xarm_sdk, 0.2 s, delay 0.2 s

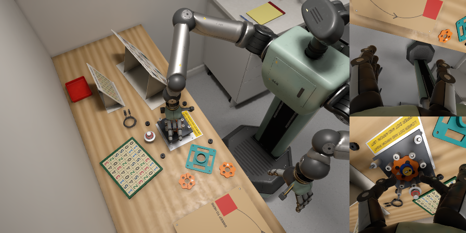R 538 -268 113, -1 -1 -100, 54 84 -1, 48, tips 0 -33 135, 23 102 129, 0 33 137, -23 99 132. L 439 282 277, 0 0 -100, 0 -100 0, 126, tips 0 76 145, 23 -74 147, 0 -74 147, -23 -74 147. Base. Camera 887 263 1222, -29 -43 -86, -80 60 -4
right.set_servo_cartesian([538.3, -268.5, 113.4, -179.4, -0.2, 147.3])
right.set_gripper_position(322)
right.move_thumb(0.0, -32.8, 134.6)
right.move_index(23.0, 102.4, 128.9)
right.move_middle(0.0, 32.6, 136.9)
right.move_ring(-23.0, 99.5, 131.9)
left.set_servo_cartesian([439.4, 282.0, 276.5, 179.8, 0.0, 0.0])
left.set_gripper_position(850)
left.move_thumb(0.0, 75.7, 144.9)
left.move_index(23.0, -74.1, 146.5)
left.move_middle(0.0, -74.1, 146.5)
left.move_ring(-23.0, -74.1, 146.5)
base.move(0.0, 0.0, 0.0)

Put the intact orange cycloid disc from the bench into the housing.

right.set_servo_cartesian([538.6, -268.4, 113.2, -179.4, -0.2, 147.3])
right.set_gripper_position(850)
right.move_thumb(0.0, -76.0, 145.4)
right.move_index(23.0, 102.2, 129.2)
right.move_middle(0.0, 73.6, 146.9)
right.move_ring(-23.0, 103.1, 127.6)
left.set_servo_cartesian([439.7, 282.1, 276.4, 179.8, 0.0, 0.0])
base.move(0.1, 0.0, 0.0)
